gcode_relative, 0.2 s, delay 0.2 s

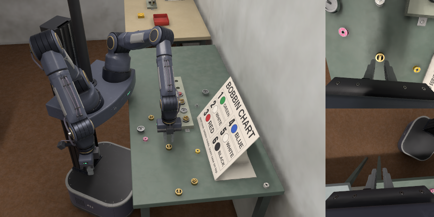R 308 -481 163, 0 0 -100, -50 86 0, 15. L 487 -113 63, 1 0 -100, 87 49 1, 22. Base. Camera 889 -1094 1155, -31 70 -65, 91 41 0

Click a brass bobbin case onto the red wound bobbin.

T2 G91 G1 X0.3 Y0.1 Z-9.2 A0.0 B0.0 C-0.2 S22.3
